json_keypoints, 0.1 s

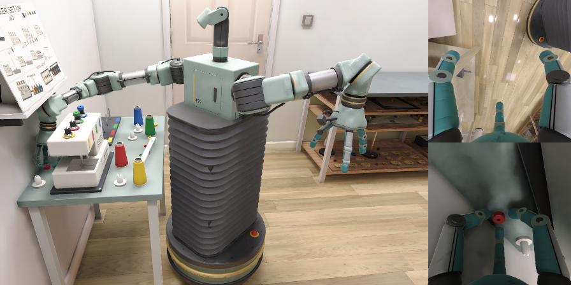R 631 -395 23, 22 1 -98, 19 98 5, 37, tips 0 -27 147, 23 13 147, -23 13 147. L 163 586 277, 0 0 -100, 0 -100 0, 142, tips 0 82 147, 71 -41 147, -71 -41 147. Base. Camera 989 814 698, -67 -58 -46, -66 75 3
{"right": {"points": [604.5, -396.0, 140.1, 625.8, -422.9, 21.6, 636.6, -367.1, 24.6], "thumb": [0.0, -26.7, 146.6], "index": [23.0, 13.1, 147.1], "middle": [-22.9, 13.0, 146.9]}, "left": {"points": [163.2, 586.2, 397.5, 163.0, 505.1, 277.6, 162.9, 667.2, 277.4], "thumb": [0.0, 82.0, 146.6], "index": [71.1, -41.1, 146.5], "middle": [-71.1, -41.0, 146.5]}, "base": [0.0, 0.0, 0.000]}

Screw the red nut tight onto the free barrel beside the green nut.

{"right": {"points": [619.4, -381.0, 137.6, 630.3, -421.8, 21.7, 641.5, -366.0, 17.2], "index": [23.0, 13.2, 147.1], "middle": [-23.1, 13.0, 146.9]}, "left": {"points": [163.5, 586.5, 397.3, 163.1, 505.3, 277.4, 163.1, 667.4, 277.2]}, "base": [-0.1, -0.1, 0.000]}
